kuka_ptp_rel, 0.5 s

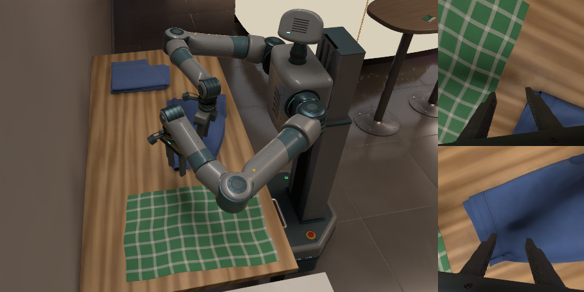R joints 101 7 -90 117 -86 91 -39, 443 58 886, 13 -5 -99, -51 -86 -2, 58. L joints 86 42 -73 112 92 -101 -80, 560 202 886, 0 -4 -100, 52 -85 4, 58. Torso joints 566. Base. Camera 605 1250 1972, -14 -72 -68, -98 19 0

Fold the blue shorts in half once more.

R: PTP_REL {A1 -0.52, A2 -5.21, A3 0.13, A4 -3.55, A5 0.14, A6 0.86, A7 -14.77}
L: PTP_REL {A1 0.14, A2 -4.94, A3 -1.06, A4 -1.77, A5 1.95, A6 0.65, A7 -12.47}
SET_torso({t1 -7.6})
